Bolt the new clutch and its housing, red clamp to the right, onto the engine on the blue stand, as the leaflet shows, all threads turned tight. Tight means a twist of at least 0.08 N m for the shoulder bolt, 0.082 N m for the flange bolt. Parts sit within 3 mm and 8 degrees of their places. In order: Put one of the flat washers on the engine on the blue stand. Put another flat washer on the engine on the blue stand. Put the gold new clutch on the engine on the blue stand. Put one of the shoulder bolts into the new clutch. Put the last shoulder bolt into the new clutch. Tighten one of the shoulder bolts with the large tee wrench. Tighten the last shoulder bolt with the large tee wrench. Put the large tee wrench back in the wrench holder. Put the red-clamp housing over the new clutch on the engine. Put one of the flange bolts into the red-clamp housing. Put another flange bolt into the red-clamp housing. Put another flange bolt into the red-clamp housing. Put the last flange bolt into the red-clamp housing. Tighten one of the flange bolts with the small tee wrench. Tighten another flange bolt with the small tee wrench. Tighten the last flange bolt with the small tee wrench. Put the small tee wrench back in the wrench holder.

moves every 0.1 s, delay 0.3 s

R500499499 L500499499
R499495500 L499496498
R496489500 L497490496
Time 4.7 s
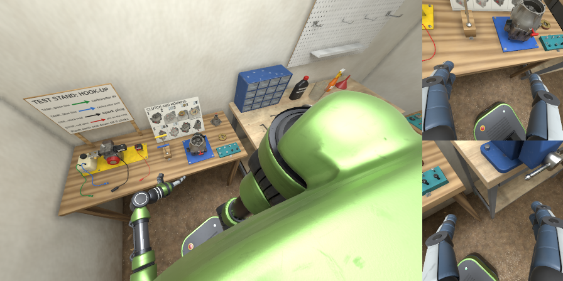C555 R589716342519571568598493480126t500425646i512574647m488574647e518655270 L439704326505570571599490503126t500575645i512426647m488426647e448657205 E463555

R491477502 L493477493
R486463503 L489463490
R481450505 L483454485500501503500
R477443506 L478452480500502507500
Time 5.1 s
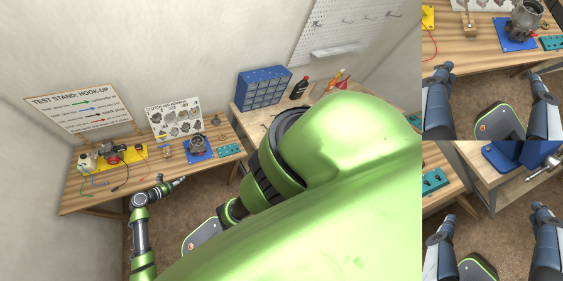C555 R589714342519571568598493480126t500425646i512574647m488574647e518655270 L438703325505570571599490503126t500575645i512426647m488426647e448657205 E463555

R474443507500498499500 L472459474499505513500
R470448509500496499500 L466468468498507521500
R463457511499491497500 L460476464496510528500
R455468513498486496500 L456482461494512533500
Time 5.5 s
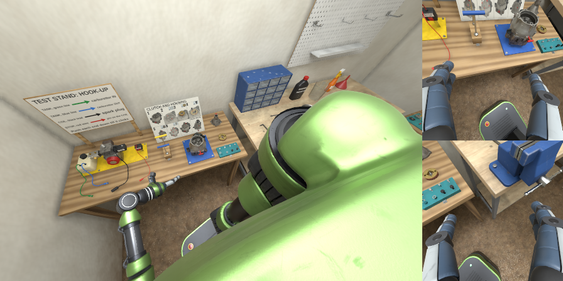C555 R582697344519571567598493480126t500425646i512574647m488574647e512653266 L432688320503570571600495501126t500575645i512426647m488426647e450656203 E463555

R448478515497482494500 L454486459492512535500
R444485517496479492500 L453488458491513536500
R441489518497476492500 L453489457490513536500
R439491518498475492500 L453488457489513536500
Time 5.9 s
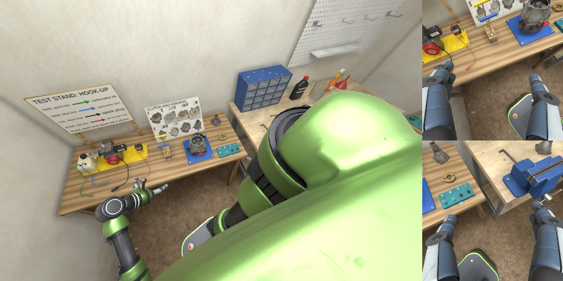C555 R569683348514572568599489491126t500425646i512574647m488574647e510652259 L418680308488572568596526489126t500575645i512426647m488426647e452656201 E463555

R439492519499475492500 L453488457487512535500
R438492519499475492500 L453488458486512535500
R439492519500474492500 L458490463487510531500
R438492519501474492500 L466492470488508526500
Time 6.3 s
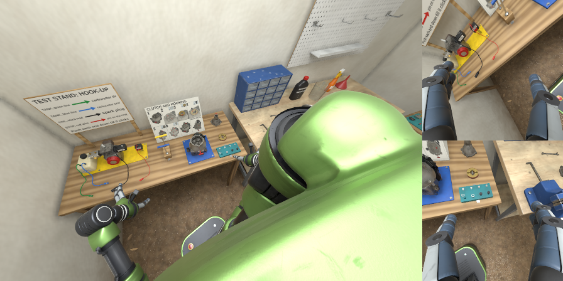C555 R549680355504574567596479518126t500425646i512574647m488574647e516651250 L402676294469570564575560471126t500575645i512426647m488426647e455656199 E463555

R438492520502474492500 L478495479491505517500
R438493520502475492500 L488497489495503510500
R438493520503475492500
R438492519504475492500
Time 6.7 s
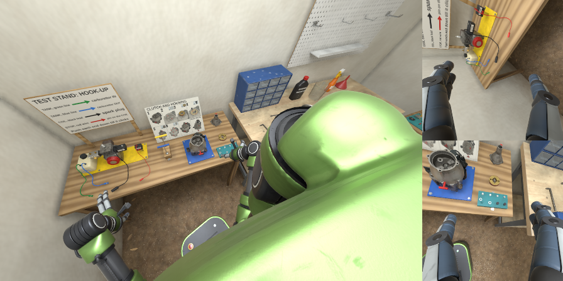C555 R527677361492574566584470545126t500425646i512574647m488574647e528653250 L388672282453565559547575454126t500575645i512426647m488426647e458655197 E463555

R438492519505475493500
R438492519506475493500
R445493517506477494500
R456494513505482495500
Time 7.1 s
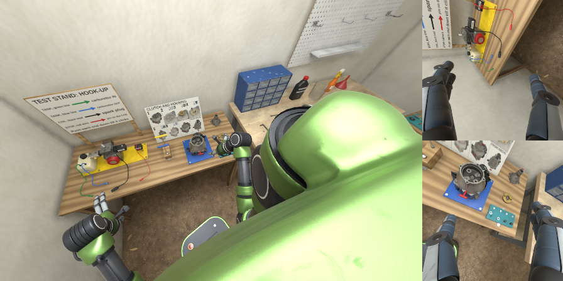C555 R503674369479573565562459567126t500425646i512574647m488574647e536656264 L386672280450564558542577451126t500575645i512426647m488426647e459655196 E463555

R471495508503488497500 L501500499
hold
R495498500501497500500
R500499499
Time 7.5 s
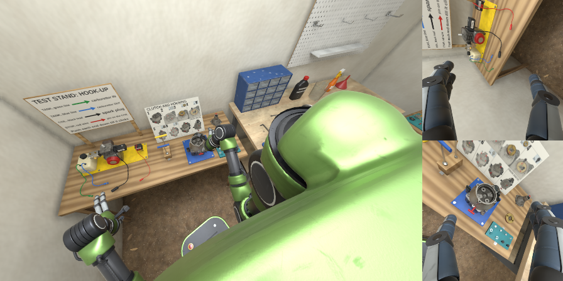C555 R487672374469571563543451576126t500425646i512574647m488574647e535657275 L386672280450564558542576451126t500575645i512426647m488426647e459655196 E463555

hold
hold
hold
hold
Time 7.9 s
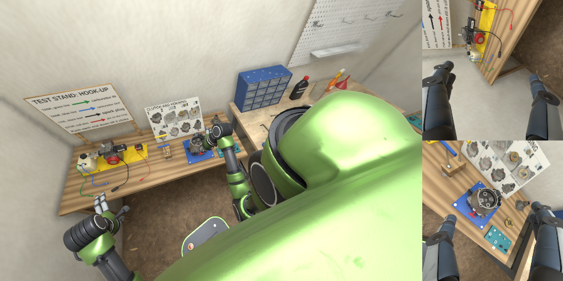C555 R485672374468571563541450577126t500425646i512574647m488574647e535657277 L386672280450564558542576451126t500575645i512426647m488426647e459655196 E463555

hold
R501499498
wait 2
R501499499
hold
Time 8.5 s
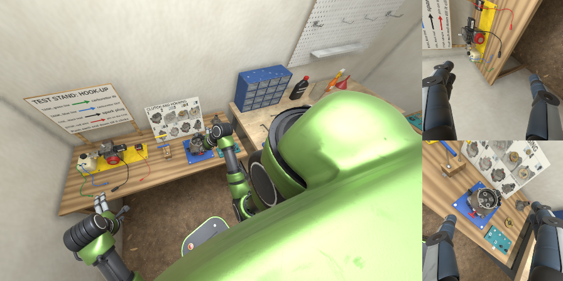C555 R485672374468571563541450577126t500425646i512574647m488574647e535657276 L386672280450564558542576451126t500575645i512426647m488426647e459655196 E463555

hold
R501498499 L501498499
R501493499e500494500 L501494499e500494500
R501486499e500487500 L501486499e500487500
R500481499e500481500 L500481499e500481500
R500482499e500481500 L500482499e500481500
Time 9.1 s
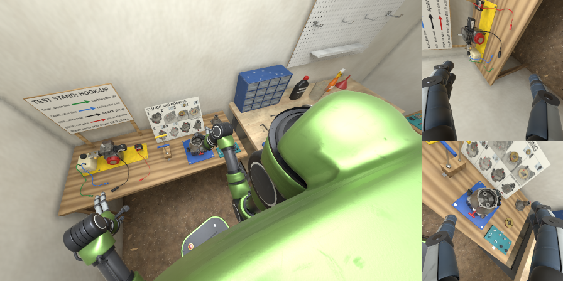C555 R485672374468571563541450577126t500425646i512574647m488574647e535657276 L386672280450564558542576451126t500575645i512426647m488426647e459655196 E463555

R500488499e500487500 L500488499e500487500
hold
R501498499
hold
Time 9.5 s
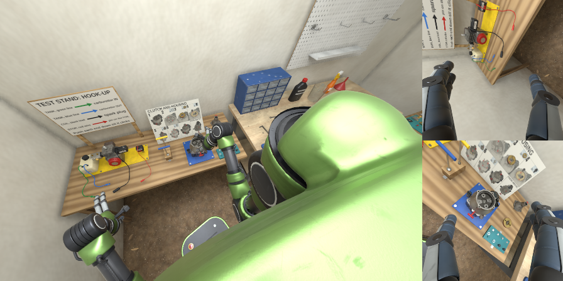C555 R485672374468571563541450577126t500425646i512574647m488574647e535657277 L386672280450564558542577451126t500575645i512426647m488426647e459656196 E463555

hold
B503499497
B511494485
B523487468
B535480452
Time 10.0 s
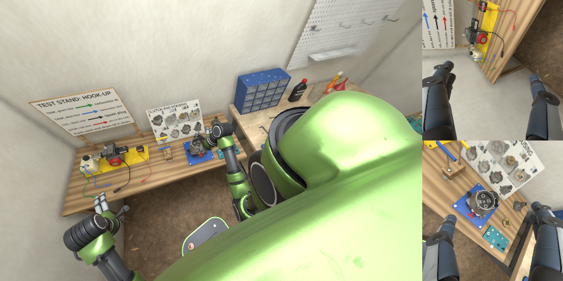C555 R485672374468571563541450577126t500425646i512574647m488574647e535657276 L386672280450564558542576451126t500575645i512426647m488426647e459655196 E463555

B543475441
B547472435
B547472436
R502499498 B542476443
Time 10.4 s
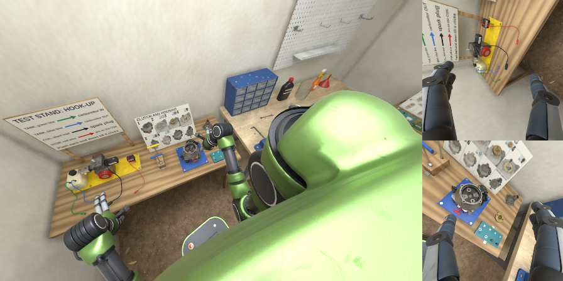C555 R485671376468570564541450576126t500425646i512574647m488574647e534657278 L386672282450564558542577452126t500575645i512426647m488426647e460655196 E463555

B532481454
B520488470
L502498491
hold
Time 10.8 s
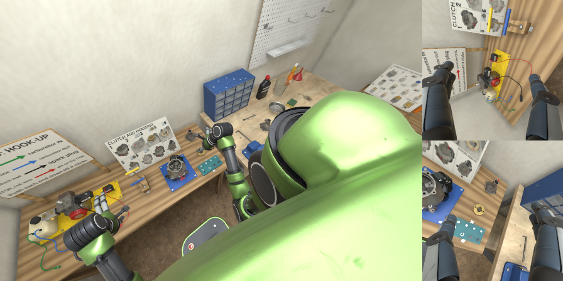C555 R486673372468571562541451577126t500425646i512574647m488574647e536657272 L387672278450565557542576451126t500575645i512426647m488426647e460655192 E463555

hold
hold
hold
hold
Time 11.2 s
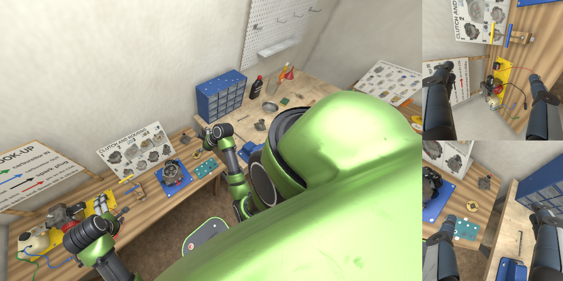C555 R485672373468570563541450577126t500425646i512574647m488574647e535657275 L386672279450564558542577451126t500575645i512426647m488426647e459655195 E463555

hold
hold
hold
hold
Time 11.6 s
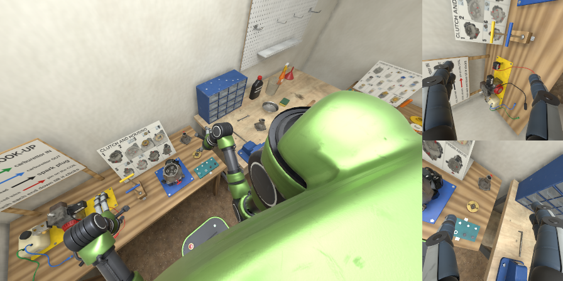C555 R486672374468571563541450577126t500425646i512574647m488574647e535657276 L386672280450565558542576451126t500575645i512426647m488426647e459655195 E463555

hold
hold
hold
E510501
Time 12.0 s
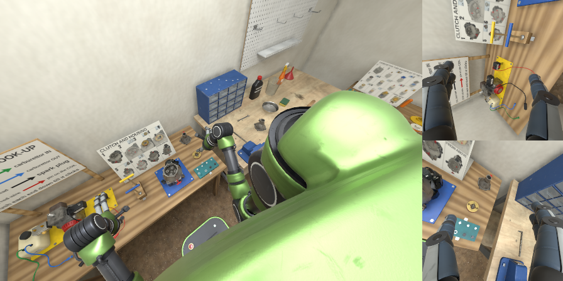C555 R485672374468571563541450577126t500425646i512574647m488574647e535657277 L386672280450564558542577451126t500575645i512426647m488426647e459655196 E463555

E535504
E564508
E585511
E585511
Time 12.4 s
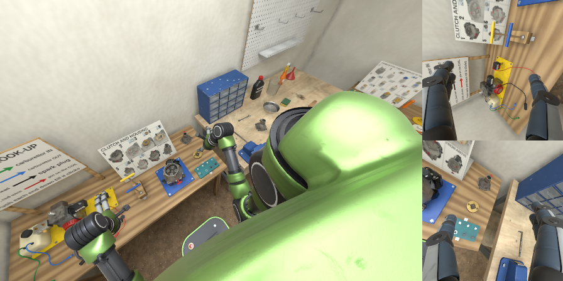C555 R491672374470571564544450575126t500425646i512574647m488574647e537657275 L388672285453564560540576449126t500575645i512426647m488426647e458655197 E466555

E563508
hold
hold
hold
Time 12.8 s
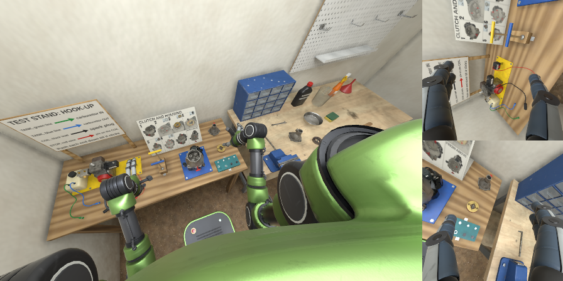C558 R538671369493571570566450556126t500425646i512574647m488574647e548656261 L411671319475564572521576439126t500575645i512426647m488426647e448654214 E485558

hold
hold
hold
hold
hold
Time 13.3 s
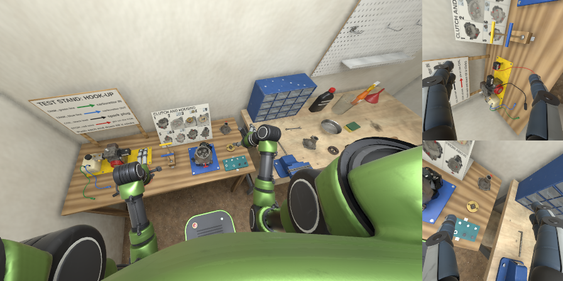C558 R545671367497571571569450553126t500425646i512574647m488574647e549656258 L416671323479564573518576438126t500575645i512426647m488426647e447654216 E488558

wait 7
R500505497498503503500t500501500i500499500m500499500
R499513495495507507500t500510500i500490500m500490500
R497528492489515513500t500512500i500488500m500488500
R496541489484523519500t500511500i500489500m500489500
R495552486480530522500t500510499i500490499m500490499
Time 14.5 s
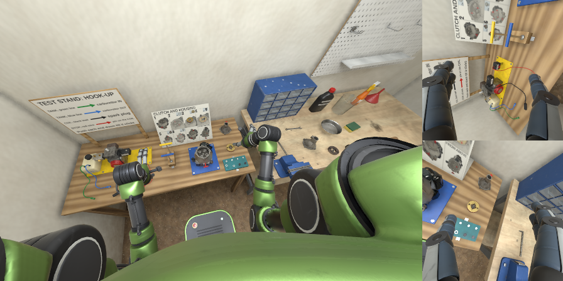C558 R545672367497571570571452552126t500426646i512573647m488573647e549656258 L416671323479564573518576438126t500575645i512426647m488426647e447654216 E488558

R494557485477535523500t500511500i500489500m500489500
R493560484476538522500t500511500i500489500m500489500
R493561484476539520500t500512500i500488500m500488500
R494562483477541517500t500511497i500489496m500489496
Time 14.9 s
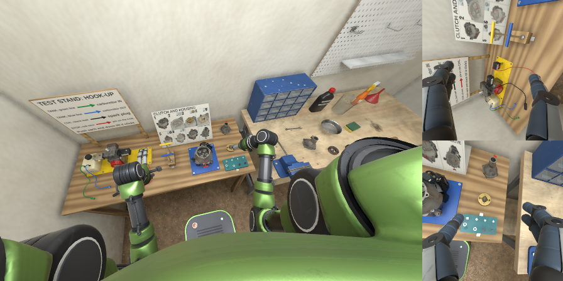C558 R544686364498583556590478536100t500441646i512557647m488557647e549656256 L416671323479564573518576438126t500575645i512426647m488426647e447654216 E488558

R494561484477542514500t500511492i500489491m500489491
R494561484477543511500t500512486i500487485m500487485
R494559485477542508500t500512487i500488488m500488488
R494550487481536505500t500511491i500489492m500489492
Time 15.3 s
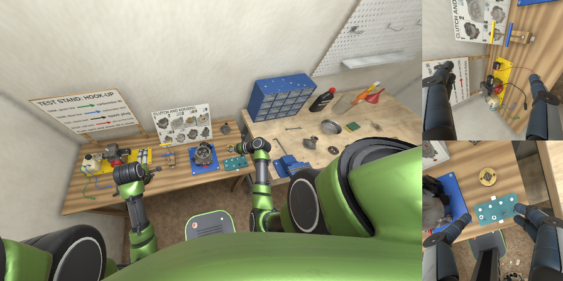C558 R542708358498595531600504493071t500455644i512543645m488543645e549656254 L416671323479564573518576438126t500575645i512426647m488426647e447654216 E488558

R495538490486527503500t500511496i500490497m500490497
R497522493492516501500t500509499i500490499m500490499
Rt500513500i500488500m500488500
Rt500505498i500497499m500497499
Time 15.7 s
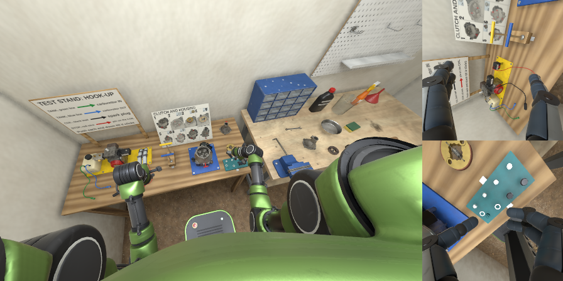C558 R540727353498600506585505447042t500470630i512528631m488528631e549656255 L416671323479564573518576438126t500575645i512426647m488426647e447654216 E488558

Rt500503500i500498500m500498500
Rt500503498i500498499m500498499
Rt500509496i500493498m500493498
Rt500502499i500498499m500498499
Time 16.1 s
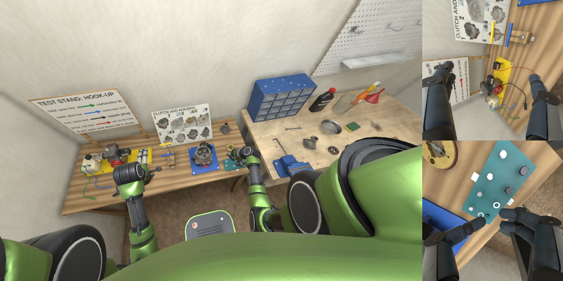C558 R539731352498600501579503439021t500481629i512519630m488519630e549656256 L416671323479564573518576438126t500575645i512426647m488426647e447654216 E488558

Rt500506497i500495498m500495498
Rt500499502i500500501m500500501
Rt500503500i500497500m500497500
Rt500497503i500501502m500501502
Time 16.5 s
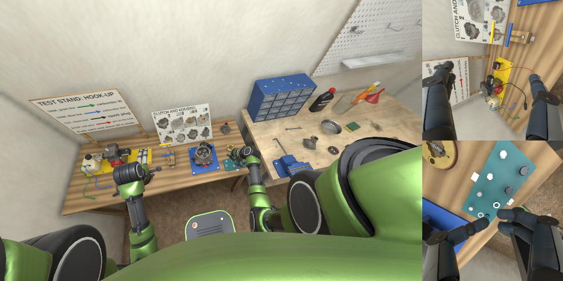C558 R539731352498600502579503439010t500487627i512514629m488514629e549656256 L416671323479564573518576438126t500575645i512426647m488426647e447654216 E488558

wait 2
R501503498
R501508497i500501500m500501500
R502516494
R502523493
R502527492
R502527493
